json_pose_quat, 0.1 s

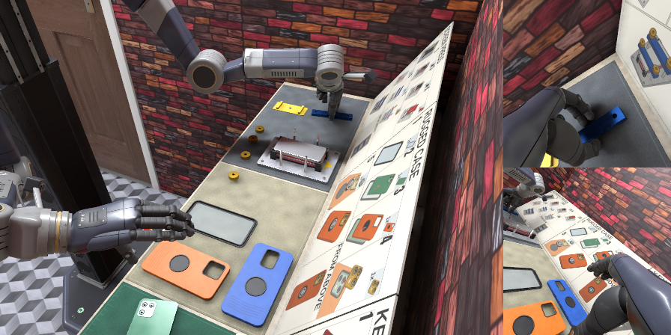R 436 -225 143, 40 36 -85, 63 56 53, 96, tips 15 -12 123, 21 106 124, 4 106 125, -13 107 122, -28 104 102. L 548 449 15, 0 0 -100, 16 -99 0, 29, tips 15 -24 124, 23 -69 125, 6 -68 125, -10 -40 66, -21 -39 60. Base. Camera 755 -508 635, -34 67 -66, 91 42 -3
{"right": {"position": [0.436, -0.225, 0.143], "rotation": [0.113, 0.392, 0.877, 0.254], "gripper": 0.096, "thumb": [0.015, -0.012, 0.123], "index": [0.021, 0.106, 0.124], "middle": [0.004, 0.106, 0.125], "ring": [-0.013, 0.107, 0.122], "little": [-0.028, 0.104, 0.102]}, "left": {"position": [0.548, 0.449, 0.015], "rotation": [0.002, 0.997, 0.080, 0.001], "gripper": 0.029, "thumb": [0.015, -0.024, 0.124], "index": [0.023, -0.069, 0.125], "middle": [0.006, -0.068, 0.125], "ring": [-0.010, -0.040, 0.066], "little": [-0.021, -0.039, 0.060]}, "base": [0.000, 0.000, 0.000]}

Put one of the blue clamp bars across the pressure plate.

{"left": {"gripper": 0.023, "thumb": [0.015, -0.027, 0.124], "index": [0.023, -0.065, 0.125], "middle": [0.006, -0.064, 0.125], "ring": [-0.010, -0.041, 0.066]}}
